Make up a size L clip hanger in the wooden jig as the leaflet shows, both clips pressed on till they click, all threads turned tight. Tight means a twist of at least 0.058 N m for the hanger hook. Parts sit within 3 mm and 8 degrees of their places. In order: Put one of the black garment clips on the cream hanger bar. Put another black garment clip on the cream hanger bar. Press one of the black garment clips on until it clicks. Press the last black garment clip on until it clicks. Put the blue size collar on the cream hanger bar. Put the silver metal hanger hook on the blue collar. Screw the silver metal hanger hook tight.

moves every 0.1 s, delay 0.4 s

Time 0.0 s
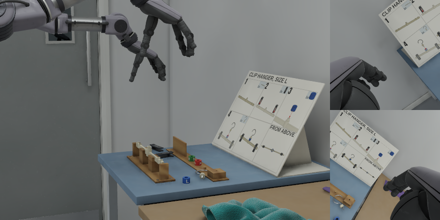C511 R501525567500600500594500535096t515488623i526605624m505606625r484606622l460602603e405503534 L484556699500600500406500465096t515512623i526395624m505394625r484394622l460398603e387499662

hold
Lm500502500
Lm500519499r501511501l500502501
Lm500544485r504542494l505524507
Lm500554462r505563467l511553495
Li500501500m500540457r503549448l512559467
Lm500516470r501520458l507536454
Lm500504488r500503480l501509467
Li500499500m500501494r500501493l499499486
Lm500500495r500500495l500499494
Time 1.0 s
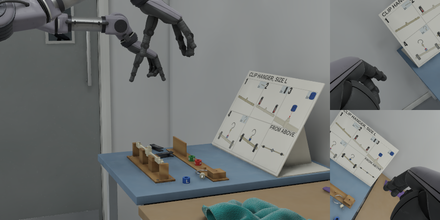C511 R501525567500600500594500535096t515488623i526605624m505606625r484606622l460602603e405503534 L484556699500600500406500465076t515512623i526395624m505448598r489451601l469441605e387499662

Rm500498500 Lm500500497
Rm500481499r501490501l500498501
Rm500456485r504458494l505476507
Rm500446462r505437467l511447495
Ri500499500m500460457r503451447l512441467
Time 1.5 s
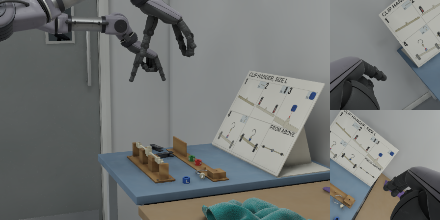C511 R501525567500600500594500535096t515488623i526605624m505606625r484606622l460602603e405503534 L484556699500600500406500465072t515512623i526395624m505456575r489460566l473462560e387499662

Rm500484470r501479455l507464454
Rm500496488l501491467
Ri500501500m500499494r500500493l499501486
Ri500499501m500500495l500501494 Li500501500
R503498509500497500500t500503501i499492501 L504492500496499499500t500497501i500504501
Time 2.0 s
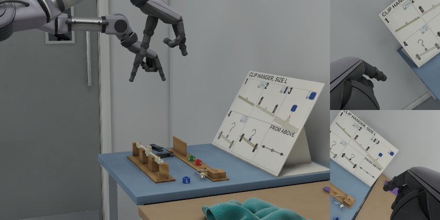C511 R501525567500600500594500535071t515488623i526604625m505544581r489540573l473537576e405503534 L484556699500600500406500465072t515512623i526395625m505456575r489460566l473462560e387499662

R508495524501492501500t500507501i499488501m500500499 L511480499491497498500t500493501i499507501
R514492538501487501500t500510501i499488500 L519468500486496496500t500490501i499509501
R517490546501484501500t500511501i499490500 L522462498483495495500t500489500i499510500
R518490550501483501500t500510500i499490500 L523459498481494495500t500490500i499509500
R518489549501484501500t500510500i499490500 L523460497481494495500t500490500i499509500
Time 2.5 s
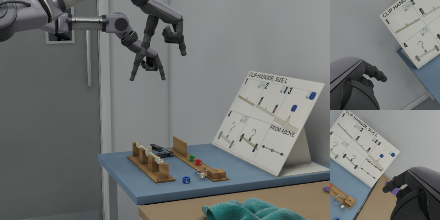C511 R502524571499600500592500540064t515491624i525596626m505544574r489540566l473538560e408504539 L485553699501600494407499463066t515509624i525399626m505456575r489460566l473462560e388498663

R518489549501484501500t500511500i499489500 L524459497480494495500t500490500i499510500
R518489550501483501500t500511500i499489500 L524459497480494495500t500489500i499511500
R518489550501483501500t500510500i499489500 L524459498481494495500t500489500i499511500
R517489550501483501500t500509500i500495500 L523460498481495495500t500490500i499510500
R515491543501485501500t500508500i500495500 L520466497483496495500t500492500i500506500
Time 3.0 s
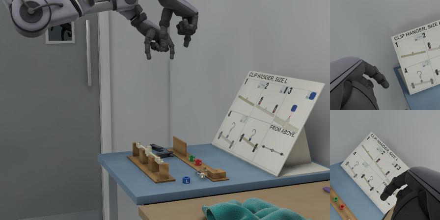C511 R511519596497600502576501565039t515508625i523579626m505544575r489540566l473538560e422501564 L498532696513592463411494455041t515492624i524416626m505456575r489460566l473462560e396492671

R513493536501488500500t500505500i500499500 L516472498486496496500t500492500i500506500
R508495522501493500500t501510498i499485496m500500498r500501499l500500499 L510482498491497498500t500497499i499508498m500500499l500500499
R503498509501497500500t500501500i500499500m500500499r500501500 L504493499t501481495i498524492m500500497r500500497l500500498
Rt499502500m500500501 Lt499500500i500500501m500500499r500501500l500501500
Rm500500501 Lt500495499i500502500r500500501
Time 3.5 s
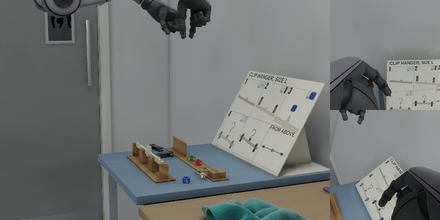C511 R519514620495600502555501583020t515521625i522569626m505544575r489540566l473538560e435489583 L509513694524575439415486450020t515478624i523429626m505456575r489460566l473462560e403484678

Rt500501500r500499500 Lt500507502i501488503m500500502l500500501
Rl500500501 B499497503
B496487510
B492474521
B489462531
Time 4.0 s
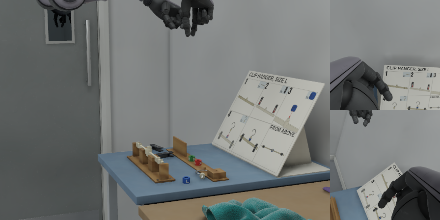C511 R520514622495600503553501585015t515525624i522567626m505544574r489541566l473538559e437487584 L511511694525573436415485449007t515470623i522439624m505457573r489460566l473463559e404483679

B487452539
B485445545
B484439550
B483437552
B483437551
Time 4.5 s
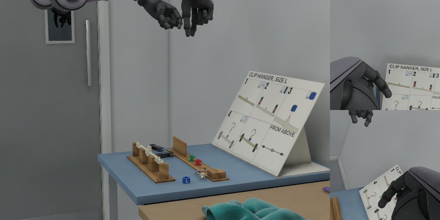C511 R520514622494600502547501588015t515525624i522567626m505544574r489540566l473538560e439487579 L505511693529573438419485444015t515474624i522432625m505456574r489460566l473462560e401483672

B485443546
B486448542
B489459534
R499500501 B491470525
B495482515
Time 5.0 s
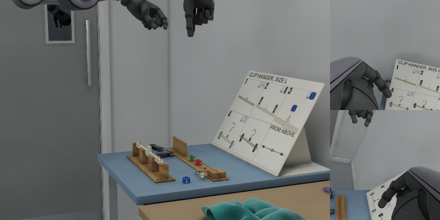C511 R520514619494600501530501595015t515525624i522567626m505544574r489540566l473538560e448487563 L493511686540573445430485430015t515474624i522432625m505456575r489460566l473462560e394483648

hold
hold
hold
L500500500
hold
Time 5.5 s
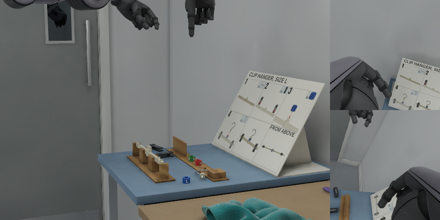C511 R521514618494600500521501598015t515525624i522567626m505544574r489540566l473538560e455487554 L488511682545573449437485423015t515474624i522432625m505456575r489460566l473462560e392483632

hold
L500501500
R500503500 L500503500
R500506500e500506500 L500506500e500507500
R500511500e500512500 L500510500e500512500
R500514500e500515500 L500514500e500516500
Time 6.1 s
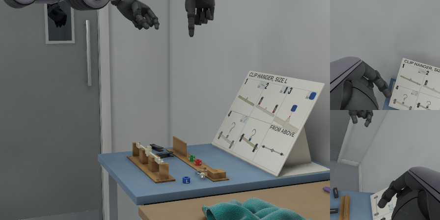C511 R521514618494600501521501598015t515525624i522567626m505544574r489540566l473538560e455487554 L488511683545573449437485424015t515474624i522432625m505456575r489460566l473462560e392483632

R500516500e500517500 L500516500e500517500
R500520500e500520500 L500520500e500520500
R500524500e499522500 L500524500e500522500
R500527500e499523499 L500527500e499523500
R500526500e499523499 L500526500e499522500
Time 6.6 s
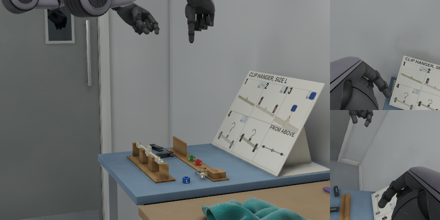C511 R521520618494600501521501598015t515525624i522567626m505544574r489540566l473538560e455493554 L488517683545573449437485424015t515474624i522432625m505456575r489460566l473462560e392489632

R500523500e499522500 L500523500e500522500
R500522500e500523500 L500522500e500523500
R500521500e500523500 L500522500e500523500
R500521500e500522500 L500521500e500522500
R500522500e500522500 L500522500e500522500
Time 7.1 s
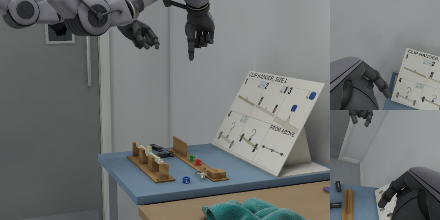C511 R521532618494600501521501598015t515525624i522567626m505544574r489540566l473538560e455503554 L488529683545573449437485424015t515474624i522432625m505456575r489460566l473462560e392499632

R500522500e500522500 L500522500e500522500
R500522500e500522500 L500522500e500522500
R500522500e500522500 L500521500e500522500
R500522500e500522500 L500522500e500522500
R500522500e500522500 L500522500e500522500
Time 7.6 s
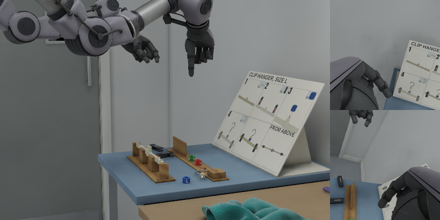C511 R521543618494600501521501598015t515525624i522567626m505544574r489540566l473538560e455515554 L488540683545573449437485424015t515474624i522432625m505456575r489460566l473462560e392510632

R500521500e500522500 L500521500e500522500
R500522500e500522500 L500522500e500523500
R500521500e500522500 L500521500e500522500
R500522500e500522500 L500522500e500522500
R500521500e500522500 L500521500e500522500
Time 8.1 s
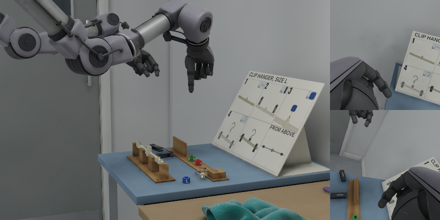C511 R521555618494600501521501598015t515525624i522567626m505544574r489540566l473538560e455526554 L488552683545573449437485424015t515474624i522432625m505456575r489460566l473462560e392522632

R500522500e500522500 L500522500e500522500
R500523500e500522500 L500523500e500522500
R500522500e500522500 L500522500e500522500
R500521500e500522500 L500522500e500522500
R500521500e500521500 L500521500e500521500
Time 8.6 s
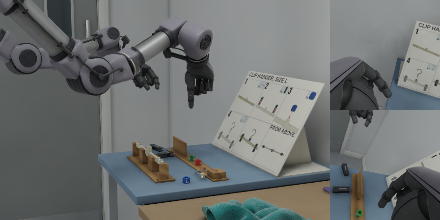C511 R521567618494600501521501598015t515525624i522567626m505544574r489540566l473538560e455538554 L488564683545573449437485424015t515474624i522432625m505456575r489460566l473462560e392534632

R500521500e500521500 L500521500e500521500
R500521500e500521500 L500521500e500522500
R500521500e500522500 L500521500e500522500
R500522500e500522500 L500521500e500522500
R500523500e500523500 L500523500e500523500
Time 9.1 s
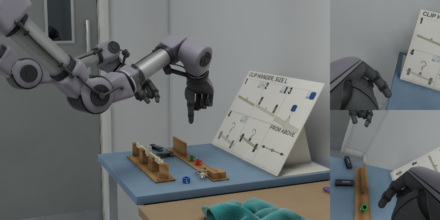C511 R521578618494600501521501598015t515525624i522567626m505544574r489540566l473538560e455550554 L488575683545573449437485424015t515474624i522432625m505456575r489460566l473462560e392545632

R500523500e500522500 L500523499e500522500
R500522500e500522500 L500522500e500522500
R500521500e500522500 L500521500e500522500
R500519500e500522500 L500519500e500522500
R500516500e501520501 L500516500e501521500
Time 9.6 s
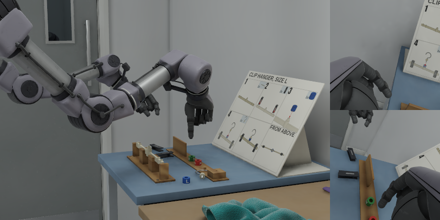C511 R521591618494600501521501598015t515525624i522567626m505544574r489540566l473538560e455563554 L488588683545573449437485424015t515474624i522432625m505456575r489460566l473462560e392559632

R500512500e501516501 L500512500e501516500
R500510500e500511500 L500509500e500511500
R500505500e500505500 L500505500e500505500
hold
hold
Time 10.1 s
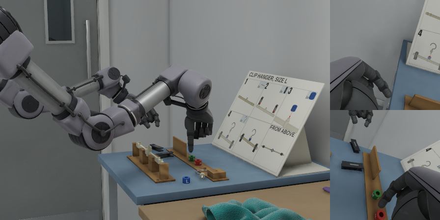C511 R521600618494600501521501598015t515525624i522567626m505544574r489540566l473538560e455572554 L488597683545573449437485424015t515474624i522432625m505456575r489460566l473462560e392568632

hold
R494501516501495499500t500499500i500501500
R487501533502490498500
R480500547502486498500
R476500551503485497500
R473500550503484496500
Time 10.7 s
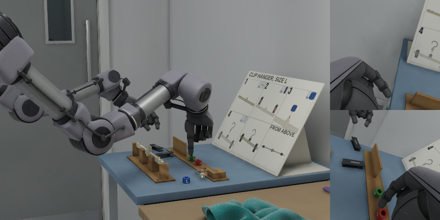C511 R521601619494600501521501598015t515525624i522567626m505544574r489540566l473538560e455575556 L488598683545573449437485424015t515474624i522432625m505456575r489460566l473462560e392571632

R471502546503484496500
R474506538502486497500
R481510527502491498500
R489508514501495498500
hold
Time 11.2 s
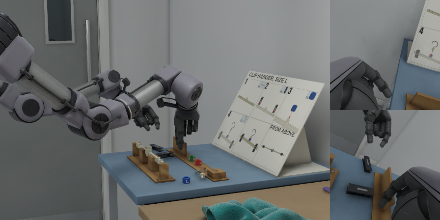C511 R511602640498600504498496600017t515525624i522568626m505544574r489540566l473538560e451567568 L488598683545573449437485424015t515474624i522432625m505456575r489460566l473462560e392571632

hold
hold
R501505500
R501510500500500501500
R501513500
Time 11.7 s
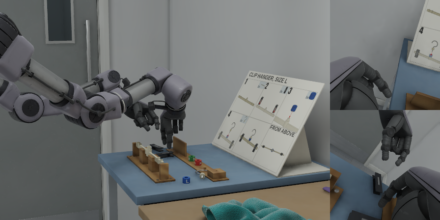C511 R502605653501600506482495598017t515525624i522568626m505544574r489540566l473538560e448563575 L488599683545573449437485424015t515474624i522432625m505456575r489460566l473462560e392571632

R501514500
R500513500
R500511500
R500507500
R500504500
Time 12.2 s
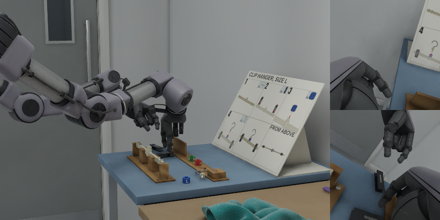C511 R503608653501600506482495598017t515525624i522568626m505544574r489540566l473538560e449562575 L488598683545573449437485424015t515474624i522432625m505456575r489460566l473462560e392571632

hold
hold
hold
Rt500503500i500496500
Rt500505500i500494500
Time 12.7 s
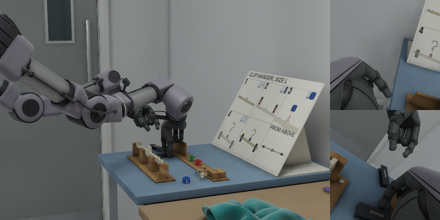C511 R503613653501600506482494598017t515525624i522568626m505544574r489540566l473538560e449562574 L488598683545573449437485424015t515474624i522432625m505456575r489460566l473462560e392571632

hold
Rt500504500i500494500
Rt500504500i500494500
Rt500504500i500494500
Rt500502500i500496499l500500499
Rt501506498i500493497m500500498r500501498l500500498
